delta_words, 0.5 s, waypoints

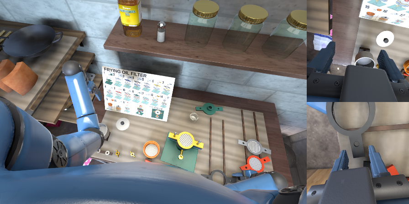R 461 915 17, -26 97 3, 11 0 99, 46. L -354 704 439, 0 100 0, 98 0 -19, 94. Base. Camera 1734, 0 87 49, 100 0 0

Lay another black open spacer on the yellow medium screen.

R down 13 tipaway 0 close 45 L down 1 B500500500
